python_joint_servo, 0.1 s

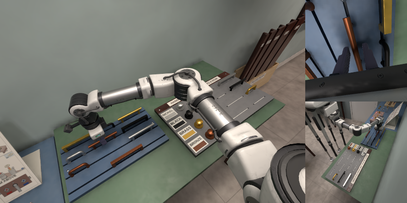R joints 18 92 -93 90 -88 87 -19, 738 255 50, 0 0 -100, 100 1 0, 28. Torso joints 619. Base. Camera 310 203 613, 63 -32 -71, -53 -85 -8
arm.servo_j([0.311, 1.606, -1.619, 1.572, -1.541, 1.522, -0.325])
arm.gripper.move(0.028)
torso.move(0.619)
base.move(0.000, 0.000, 0.000)

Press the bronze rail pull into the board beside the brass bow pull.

arm.gripper.move(0.000)
